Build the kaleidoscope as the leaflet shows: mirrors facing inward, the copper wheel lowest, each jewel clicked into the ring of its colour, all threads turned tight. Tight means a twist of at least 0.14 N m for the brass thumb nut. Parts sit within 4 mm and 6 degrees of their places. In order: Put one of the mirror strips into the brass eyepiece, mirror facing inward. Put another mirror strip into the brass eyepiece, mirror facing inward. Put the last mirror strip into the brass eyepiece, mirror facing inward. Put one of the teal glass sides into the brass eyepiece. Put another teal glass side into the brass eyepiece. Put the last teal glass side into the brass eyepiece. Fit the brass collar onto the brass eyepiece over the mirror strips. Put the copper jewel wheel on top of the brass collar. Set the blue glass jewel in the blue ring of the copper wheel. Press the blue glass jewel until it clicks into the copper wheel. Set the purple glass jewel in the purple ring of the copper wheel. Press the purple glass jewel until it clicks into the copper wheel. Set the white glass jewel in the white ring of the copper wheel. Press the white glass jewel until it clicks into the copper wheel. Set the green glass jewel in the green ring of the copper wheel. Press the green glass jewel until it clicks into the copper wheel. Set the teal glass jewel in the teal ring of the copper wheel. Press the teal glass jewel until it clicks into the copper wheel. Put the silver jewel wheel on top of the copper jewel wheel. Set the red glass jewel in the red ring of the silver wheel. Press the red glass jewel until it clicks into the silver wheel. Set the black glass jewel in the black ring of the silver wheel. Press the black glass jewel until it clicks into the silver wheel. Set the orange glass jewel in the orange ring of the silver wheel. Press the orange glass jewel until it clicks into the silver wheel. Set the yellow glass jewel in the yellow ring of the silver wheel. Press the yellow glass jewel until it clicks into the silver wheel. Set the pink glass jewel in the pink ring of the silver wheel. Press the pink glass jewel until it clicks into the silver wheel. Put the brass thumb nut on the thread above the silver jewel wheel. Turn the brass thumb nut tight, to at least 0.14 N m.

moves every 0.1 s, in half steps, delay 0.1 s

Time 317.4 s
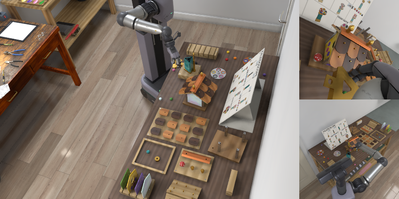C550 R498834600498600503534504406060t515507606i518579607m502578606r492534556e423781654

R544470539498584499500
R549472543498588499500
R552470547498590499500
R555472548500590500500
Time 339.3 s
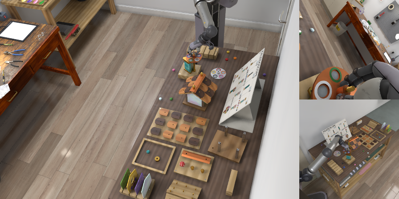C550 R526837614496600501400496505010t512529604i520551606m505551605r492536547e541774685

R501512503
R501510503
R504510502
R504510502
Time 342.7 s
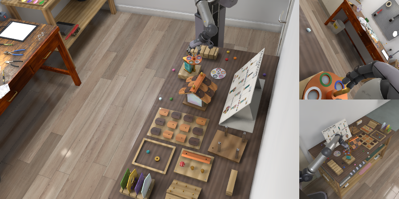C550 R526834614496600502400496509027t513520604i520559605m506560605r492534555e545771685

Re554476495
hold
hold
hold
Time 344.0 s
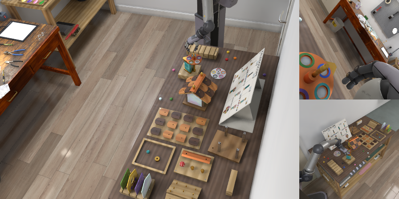C550 R524839630497600500400497509027t513520604i520559605m506560605r492534555e556758694

R482600590e567510477
R489604565
R492600542499502497500
R496586524
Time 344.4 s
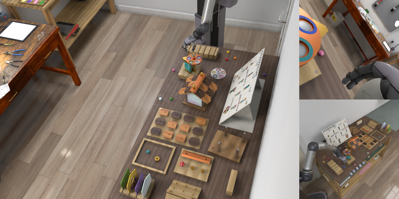C550 R520855646499600500401499511027t513520604i520559605m506560605r492534555e567757692

R498570514
R501544507
hold
hold
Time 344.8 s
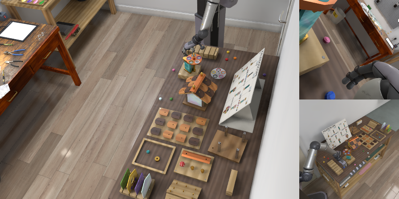C550 R520868649500600500401500512027t513520604i520559605m506560605r492534555e570765684

R501500503
hold
hold
R501518503
R501536503
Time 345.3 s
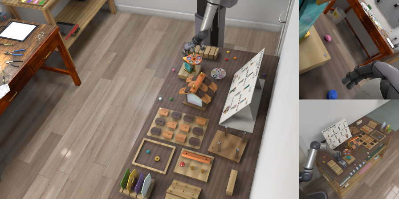C550 R520869649500600500401500512027t513520604i520559605m506560605r492534555e570765683

R499544502e502534470
R500538500e500530476
R502524501
hold
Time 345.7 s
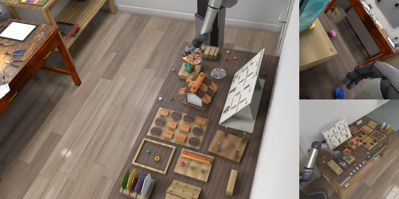C550 R520876649500600500401500512027t513520604i520559605m506560605r492534555e571770679

hold
hold
R499498502
hold
Rt500504500i500495500m500495500
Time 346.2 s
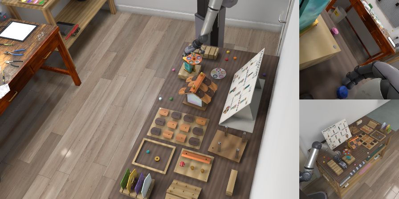C550 R520877650500600500401500512027t513520604i520559605m506560605r492534555e571771679

hold
Ri500495500m500495500
Rt500503500i500495500m500495500
Rt500503500i500495500m500495500
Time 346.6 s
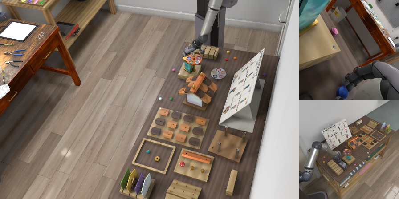C550 R520877650500600500401500512019t513523604i520554605m506555605r492534555e571771679

Rt500503500i500495500m500494500
Rt500501500i500499500m500499500
Rt500506498i500498499m499498498r500500499
Rt501509498i499497499m499497498r500500497
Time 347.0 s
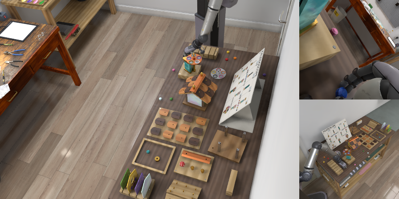C550 R520877650500600500401500512016t513523605i520551606m506552606r492534555e571771679

hold
R502492501t501508498i499495498m500495498
R502478501r500500498
R502466501r500500498
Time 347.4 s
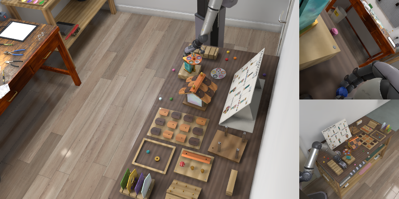C550 R520876649500600500401500512014t513525604i520551605m505552605r492534552e571771679

R501458503i500496499r500500498
R501464503
Rt500509498m500496499r500500498
hold
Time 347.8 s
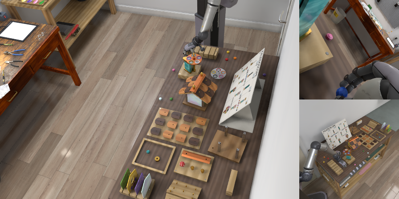C550 R520870650500600500401500512014t513525604i520551605m505552605r492534550e570766683

hold
R502498501t501508498i499496499r500501499
hold
hold
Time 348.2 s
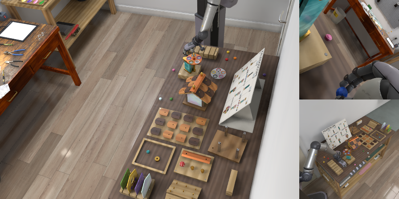C550 R520870649500600500401500512014t513525604i520551605m505552606r492535548e570766683

Rr500501499
R502482501
R502450501e486468531
R502414501e482446556
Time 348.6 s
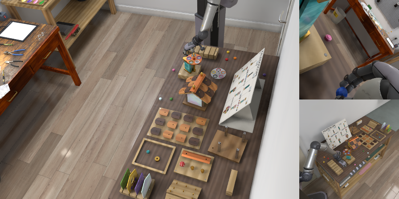C550 R520869649500600500401500512014t513525604i520551605m505552606r492536547e570765684

R500384500
R500370485500492500500e498442574
R499370458500478500500e511458559
R499390423500460500500e511482529
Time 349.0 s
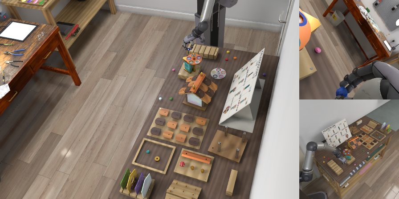C550 R520847647500600500400500507014t513525604i520551605m505552606r492536547e569754697

R499422393502446501500e492502499
R497454378502442501500e479518473
R496478380500446500500e467528461
R497496398500456500500e465532461
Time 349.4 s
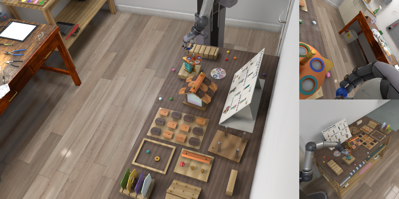C550 R519837630500600501402500480014t513525604i520551605m505552606r492536547e568754697

R497514422497466501500
R500520450497478501500
R500516476
hold
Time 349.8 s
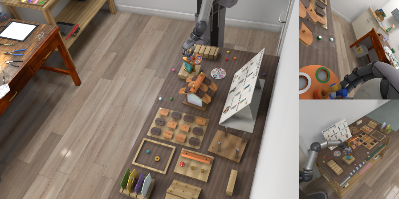C550 R518839617500600500408500461014t513525604i520551605m505552606r492536547e562760690

hold
R502498501
hold
hold
R501502503
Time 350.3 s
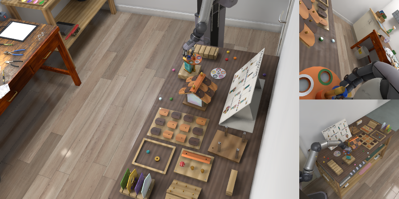C550 R518840616500600500408500461014t513525604i520551605m505552606r492536547e562760689

R501504503
R499506502
R499506502
hold
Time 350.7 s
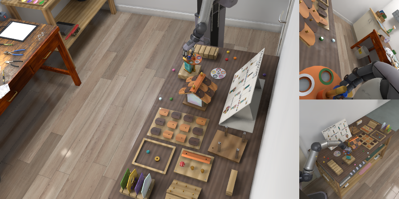C550 R518841616500600500408500461014t513525604i520551605m505552606r492536547e562760689

R501502503
hold
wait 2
Rt501504499i499498499m500498499
R502500501t499500500i500499500m500499500
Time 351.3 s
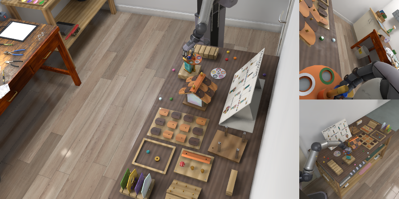C550 R518841616500600500408500461014t513525604i520551605m505552606r492536547e563761689

Rt500499500i500502500m500502500
R502496501t500498500i500503500m500503500
R501486503t500496500i500504500m500504500
R499478502t500494500i500507500m500507500r500499502
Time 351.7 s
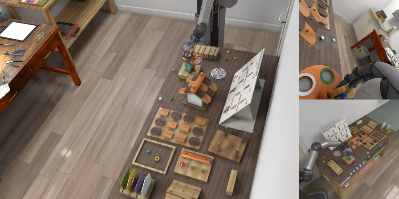C550 R518841616500600500408500461018t513523604i520553605m505554606r492536547e563760689

R490476498t500497500m500505500r500499504
R481482494r500499505
R477490492r500499505
R477498492r500499504
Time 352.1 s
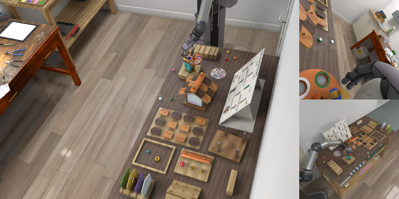C550 R516838616500600500408500461028t512519604i520559605m505560606r492534552e560760689

R485500495
Rr500500502
hold
hold
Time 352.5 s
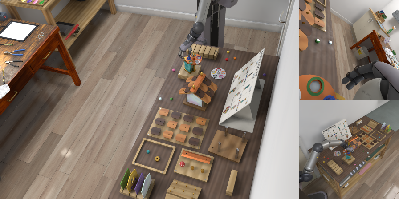C550 R513838615500600500408500461028t512519604i520560605m505560606r492534555e559761689

R501502503
R502506501
R502512501
R502516501
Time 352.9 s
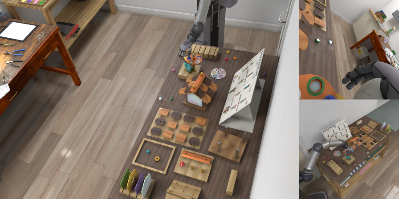C550 R513839615500600500408500461028t512519604i520560605m505560606r492534556e559761689

R501522503
R501528503
R499528502
hold
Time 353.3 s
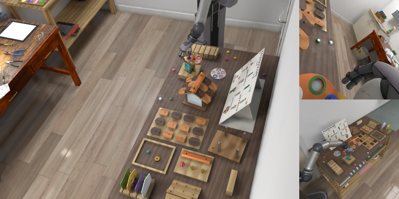C550 R514839615500600499408500461027t513520604i520560605m505560606r492534556e559762688

Rt500498501
R498526499504500502500
hold
Rt500497502
